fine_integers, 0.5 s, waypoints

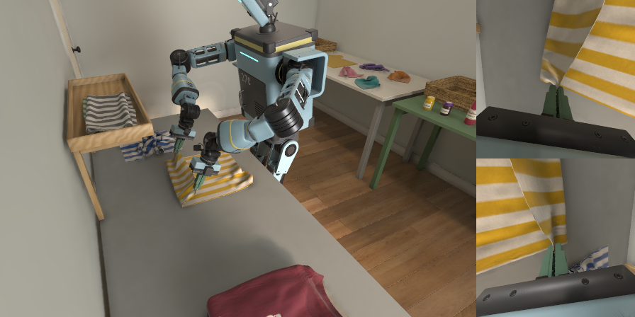R 471 -39 872, 43 1 -90, 90 2 43, 2. L 474 272 875, 43 0 -90, -90 0 -43, 2. Base. Camera 715 1145 1611, -36 -75 -56, -90 44 0
47114,-3905,87178,19629,19993,4522,192,47391,27194,87536,-19767,19793,-4482,189,0,0,0

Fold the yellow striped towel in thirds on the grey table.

42351,-3917,84710,19500,19850,4747,0,42683,27219,84963,-19623,19606,-4779,166,10,-1,0
